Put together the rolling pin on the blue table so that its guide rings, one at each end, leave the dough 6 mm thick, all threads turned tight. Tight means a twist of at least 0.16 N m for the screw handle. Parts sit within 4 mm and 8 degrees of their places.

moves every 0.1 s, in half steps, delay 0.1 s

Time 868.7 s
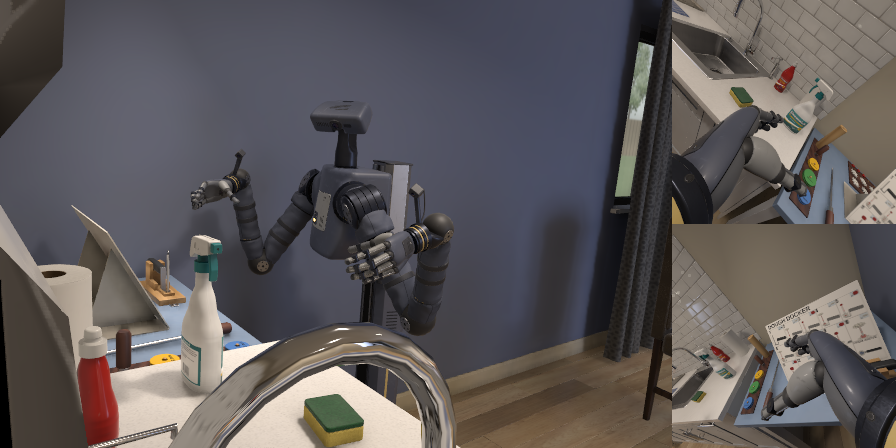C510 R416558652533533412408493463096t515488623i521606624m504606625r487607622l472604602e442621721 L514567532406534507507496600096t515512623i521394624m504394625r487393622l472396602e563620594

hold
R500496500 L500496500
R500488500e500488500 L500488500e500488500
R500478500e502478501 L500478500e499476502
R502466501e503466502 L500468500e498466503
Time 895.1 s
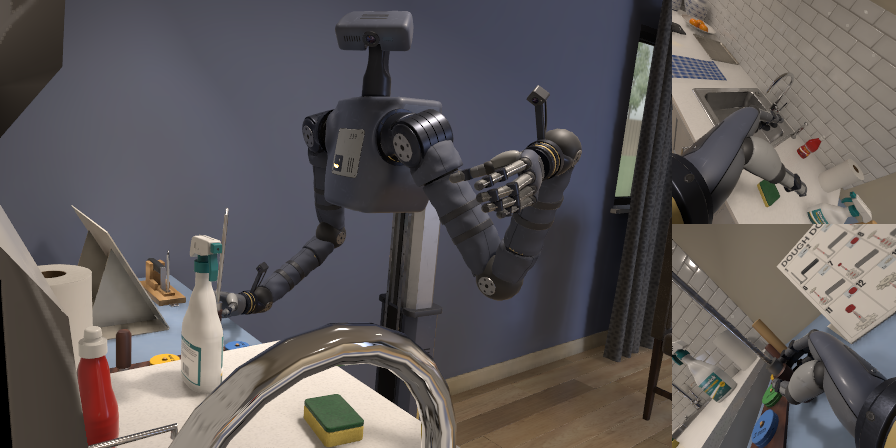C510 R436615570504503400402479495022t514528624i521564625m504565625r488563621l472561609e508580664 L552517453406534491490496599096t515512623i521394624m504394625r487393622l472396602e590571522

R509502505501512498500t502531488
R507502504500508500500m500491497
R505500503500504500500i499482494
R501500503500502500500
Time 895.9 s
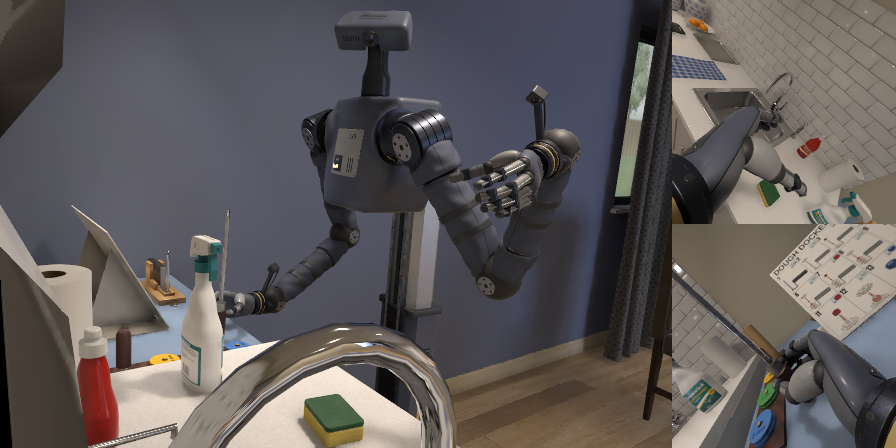C510 R437615572495504400402480504022t514528624i520564626m504565625r488563621l472561609e513580662 L551517453406534491490496599096t515512623i521394624m504394625r487393622l472396602e590571522

R501506498500500493500
R500508500499500495500
R500508500
R501508498501500498500
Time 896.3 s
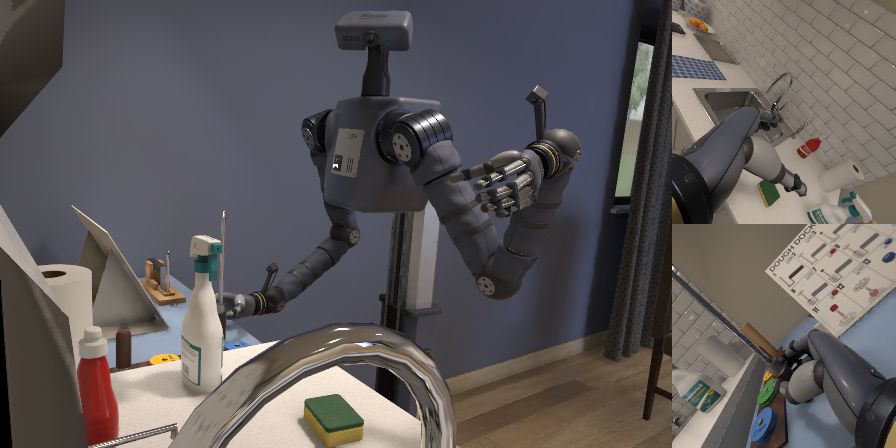C510 R437616571495503400401484504022t514528624i520564626m504565625r488563621l472561609e513580662 L552517453406534491490496599096t515512623i521394624m504394625r487393622l472396602e590571522

hold
hold
R502508501
hold
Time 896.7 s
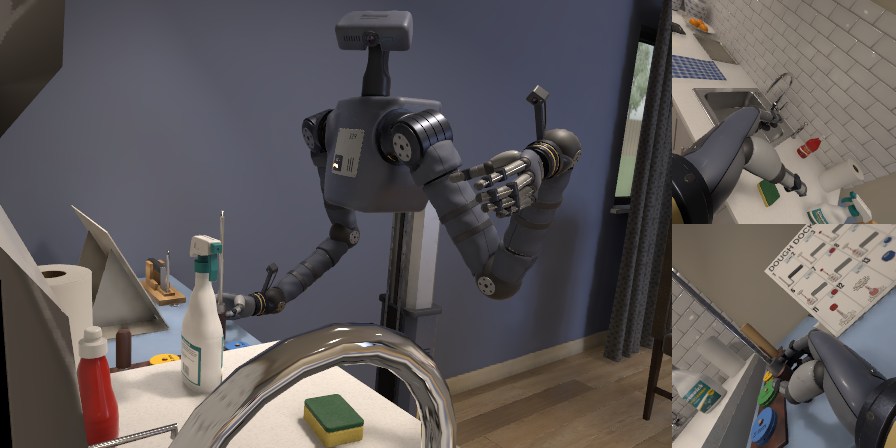C510 R437617571495503400401484504022t515528624i521565626m504565625r488563621l472561609e513580662 L552517453406534491490496599096t515512623i521394624m504394625r487393622l472396602e590571522

hold
R502510501
Rt501530488i499481493r501495498
hold
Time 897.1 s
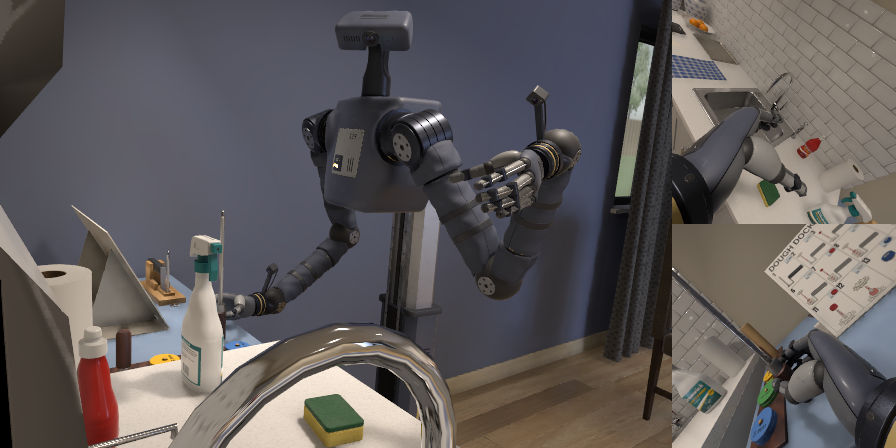C510 R437617571495503400401484504022t515528624i521565626m504565625r488563621l472561609e513580662 L552517453406534491490496599096t515512623i521394624m504394625r487393622l472396602e590571522

hold
Lm500501500
Li498500500m500515500r500508501l500501501
Li496500500m500547485r500538496l502520507
Li495500500m501555465r502563471l505552498
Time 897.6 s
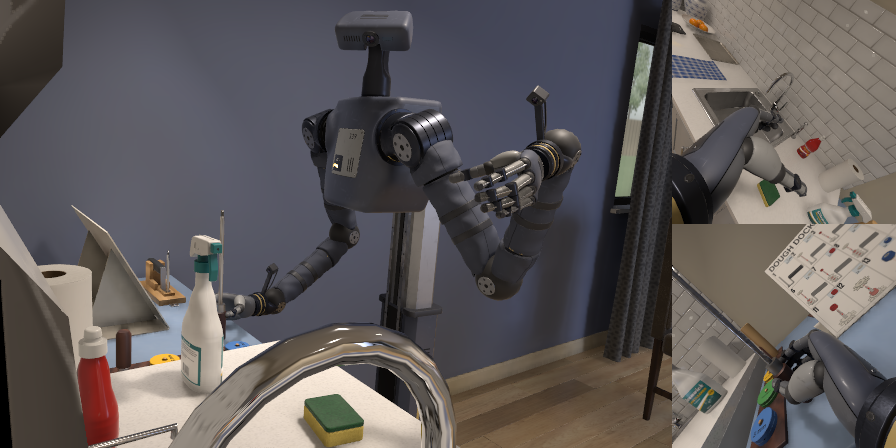C510 R437617571495503400401484504022t515528624i520565626m504565625r488563621l472561609e513580662 L552517453406534491490496599096t515512623i520394624m504403625r487398622l472397603e590571522

Lm502543453r502554450l507563471
Li498500500m502518464r502528451l505542452
Lr501505472
Lm501501494l500500482
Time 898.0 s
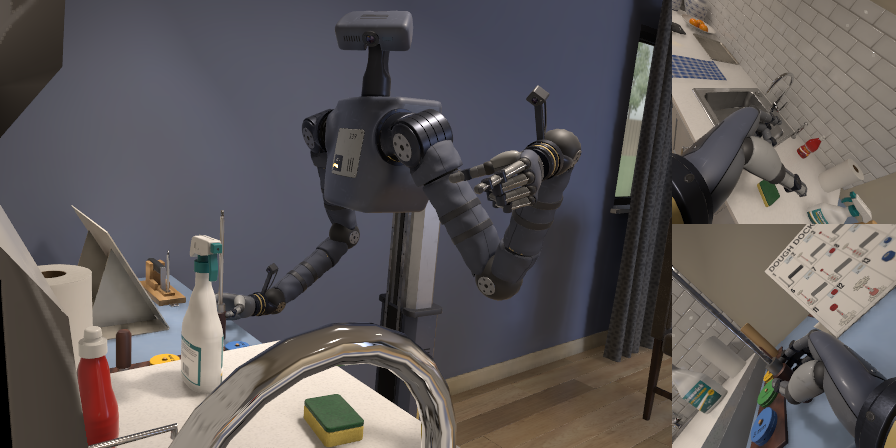C510 R437617571495503400401484504022t515528624i520565626m504565625r488563621l472561609e513580662 L552517453406534491490496599072t515512623i516396624m506456578r489460572l479462570e590571522

Lr500499497
Rt500530488m501491497r501496499 Lr500500499l501500498
L491500499500502500500r500500499
L478500498502506501500
L463500499505510503500
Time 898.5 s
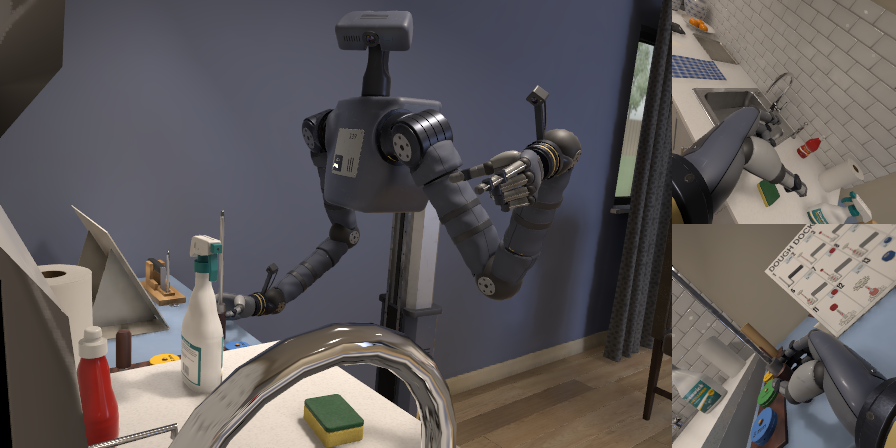C510 R437617571495503400401484504022t515528624i520565626m505566626r489563621l472561609e513580662 L551517453406534492490496599072t515512623i516395624m507456574r490460566l479461560e590571522

L449500500507514504500e487500478
L436498502507518504500e482500471
L424498506507522504500e483498466
L414498512510526503500e483496462
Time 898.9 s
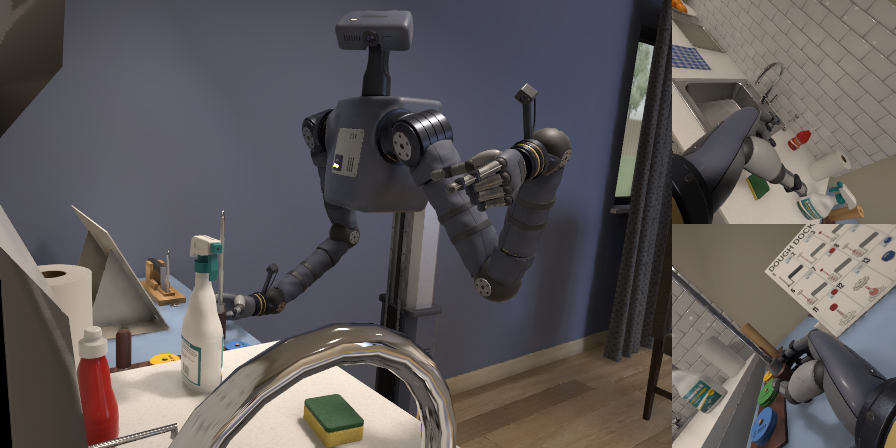C510 R437617571495503400401484504022t515528624i520565626m505566626r489563621l472561609e513580662 L541517454405531503500492600072t515512623i516395624m507456574r490460566l479461560e587570517

L405496518511528502500e481494458
L400498524513532501500e478490454
L395498533514534499500e475490452
L391500542514534496500e474486450
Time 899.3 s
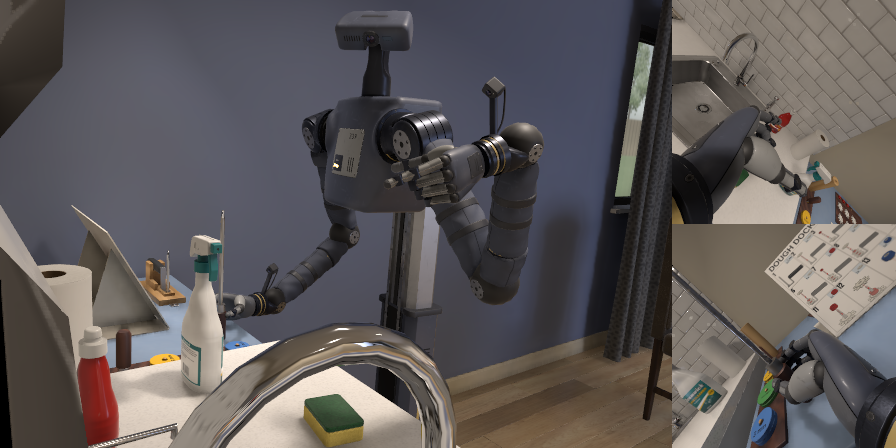C510 R437617571495503400401484504022t515528624i520565626m505566626r489563621l472561609e513580662 L522516458408528525522484596072t515512623i516395624m507456574r490460566l479461560e583569509

L392502552514534492500e472484449
L396504562516536489500e472480449
L403508570515536486500e472476449
L411514575515534483500e474476450
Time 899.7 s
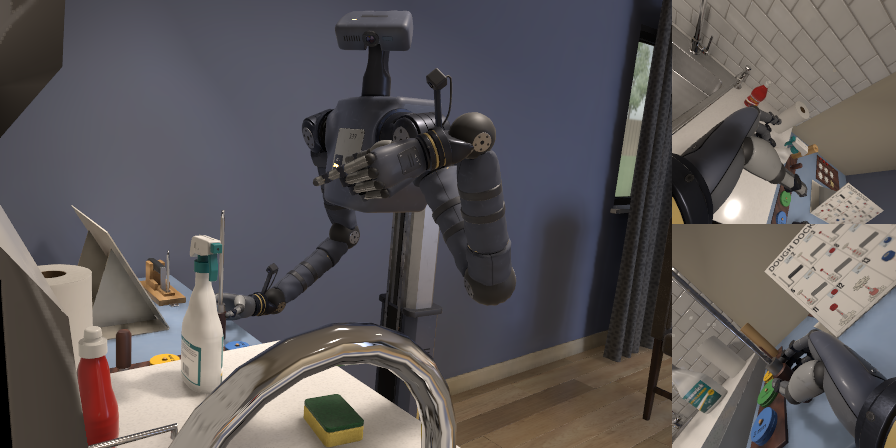C510 R437617571495503400401484504022t515528624i520565626m505566626r489563621l472561609e513580662 L500517470419529551544472585072t515512623i516395624m507456574r490460566l479461560e577566498

L421518579514532480500e474474450
L432524579512530477500e475470452
L444530578511528474500e477468456
L454534577510524471500e480466460
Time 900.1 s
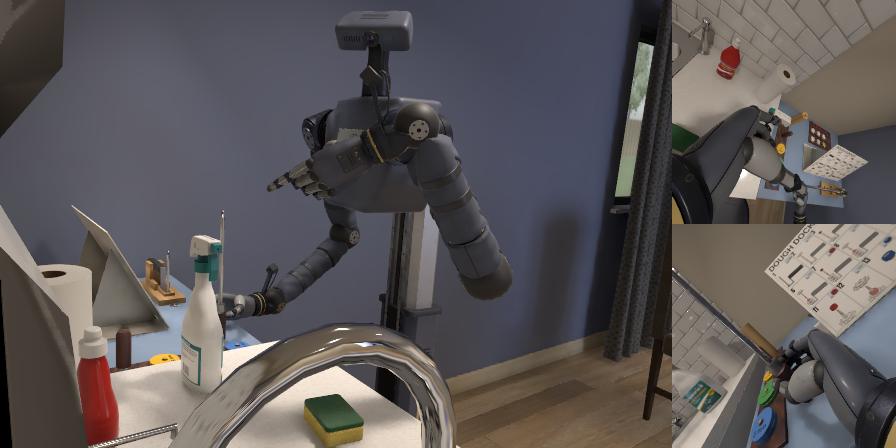C510 R437617571495503400401484504022t515528624i520565626m505566626r489563621l472561609e513580662 L483521487439533572558457569072t515512623i516395624m507456574r490460566l479461560e572560487

L465538575508522470500e483466462
L476542567507520469500
L486544559507516469500
Rt499530489m501492497r500496499 L493544551506512471500
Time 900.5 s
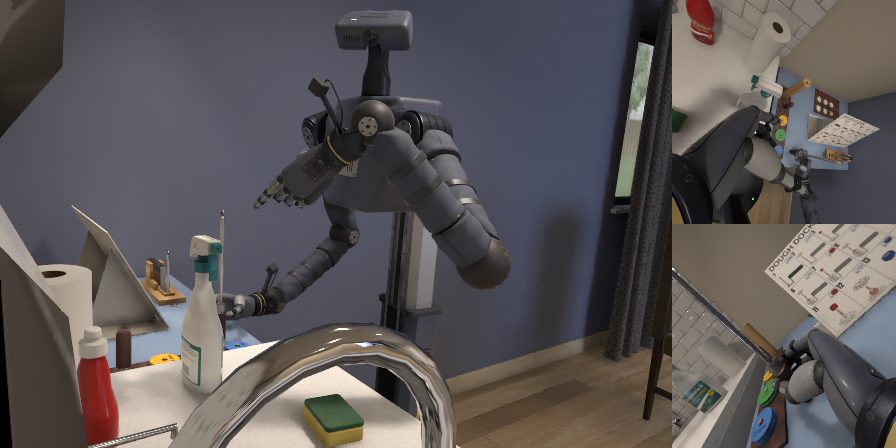C510 R437617571495503400401484504022t515528624i520565626m505566626r489563621l472561609e513580662 L477529504459539583557440556072t515512623i516395624m507456574r490460566l479461560e568553479

L499542546503510472500e494472475
L503540539502508473500e495468476
L508536530501506475500e498472480
L509532524501504479500e496478486
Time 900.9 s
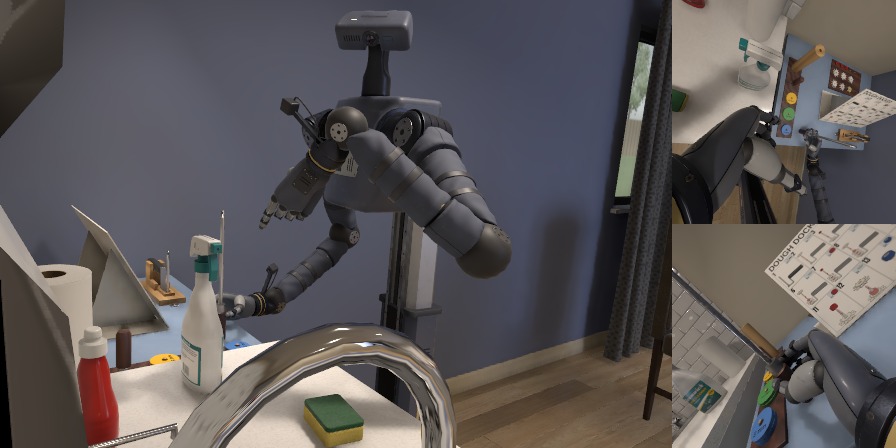C510 R437617571495503400401484504022t515528624i521565626m506566626r489563621l472561609e513580662 L477538514475543587547427550072t515512623i516395624m507456574r490460566l479461560e566547474

L509528520500504484500e497482489
L508522514501502487500e498486492
L506516510500502488500e497490493
L501508505e498492496
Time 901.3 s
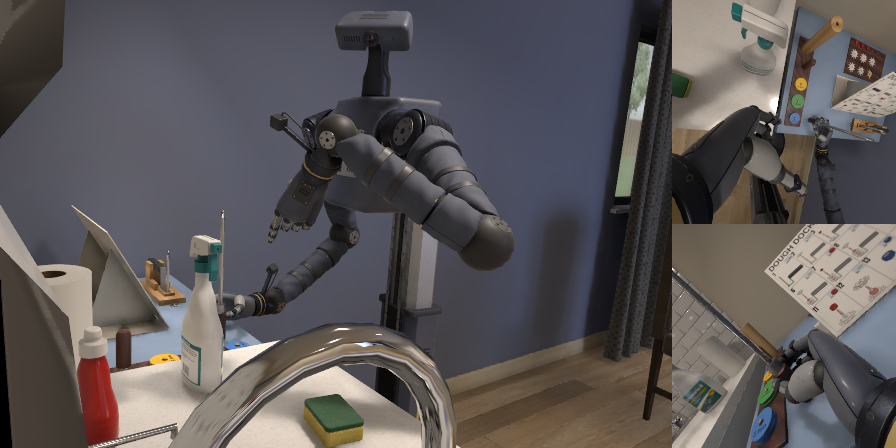C510 R437617571495503400401484504022t515528624i521565626m506566626r489563621l472561609e513580662 L479544518483545588539421548072t515512623i516395624m507456574r490460566l479461560e566543471

L499504502
L500502500
hold
hold
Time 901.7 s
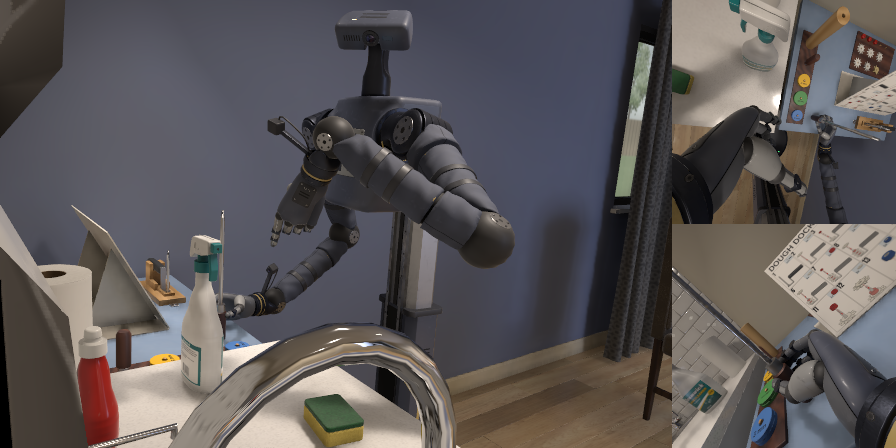C510 R437617571495503400401484504022t515528624i521565626m506566626r489563621l472561609e513580662 L480546519484546588537420548072t515512623i516395624m507456574r490460566l479461560e566542471

hold
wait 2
L496500500
hold
L498500499
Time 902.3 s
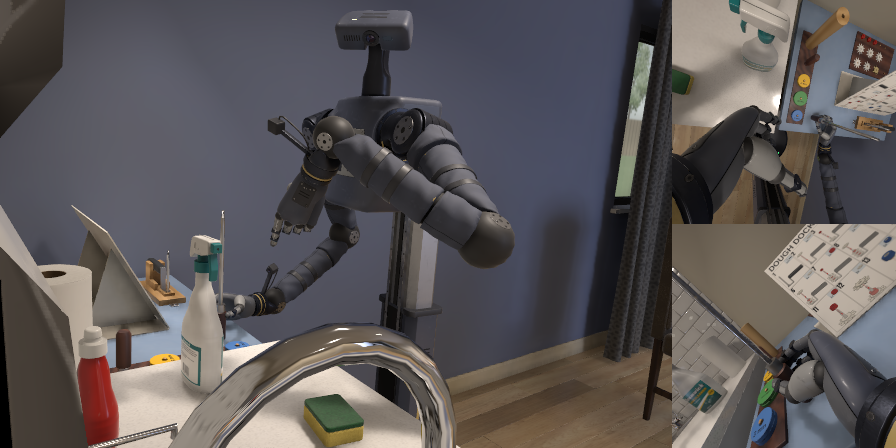C510 R437617571495503400401484504022t515528624i521565626m506566626r489563621l472561609e513580662 L480546519484546588537420548072t515512623i516395624m507456574r490460566l479461560e565542471

hold
hold
hold
L494504499501498498500
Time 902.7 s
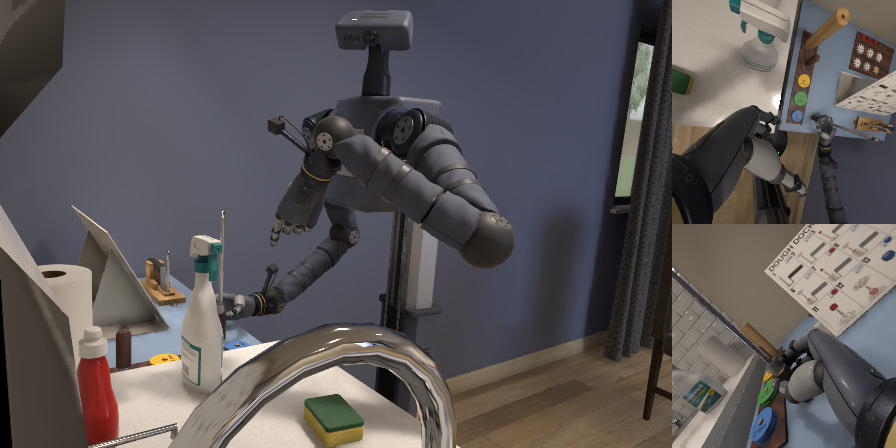C510 R437617571495503400401484504022t515528624i521565626m506566626r489563621l472561609e513580662 L480546519484546588537420548072t515512623i516395624m507456574r490460566l479461560e565542471

L488510497502496497500
L480518498501494494500
L473528498502490492500
L464536497503486490500
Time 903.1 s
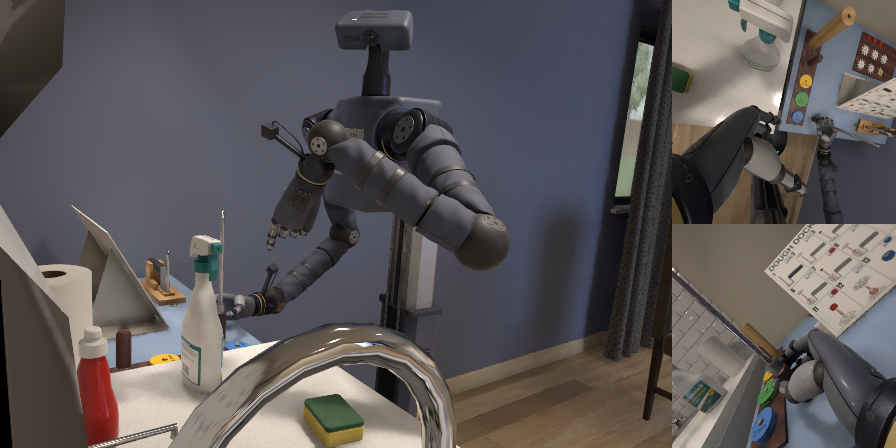C510 R437617571495503400401484504022t515528624i521565626m506566626r489563621l472561609e513580662 L477548519483545587533419548072t515512623i516395624m507456574r490460566l479461560e564543471

L459546499503486488500
L452556502501484487500
L447566508499482486500e454526510
L445572514497482482500e447522511
